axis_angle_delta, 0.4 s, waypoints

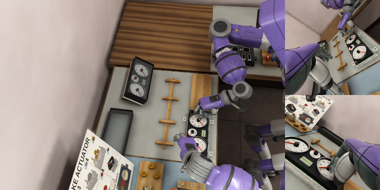R 442 85 808, 32 17 -93, 92 20 35, 0, tips 21 44 81, 17 46 124, 6 43 74, -10 40 66. L 494 332 923, 30 -9 -95, -17 97 -14, 95, tips 15 8 124, 21 -102 126, 4 -102 125, -12 -103 122. Camera 472 864 1996, 17 -58 -80, -98 -20 -6

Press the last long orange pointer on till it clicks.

right position: 0.1 -0.1 0.4; rotation: -0.62 0.78 0.11 1.3; thumb: 0.1 0.1 0.0; index: -0.1 0.4 0.1; middle: 0.0 0.0 0.0; ring: 0.0 0.0 0.0
left position: 0.1 0.1 -0.1; rotation: -0.24 0.48 0.84 0.4; gripper: 9.5; thumb: 0.0 0.0 0.0; index: 0.0 0.0 0.0; middle: 0.0 0.0 0.0; ring: 0.0 0.0 0.0
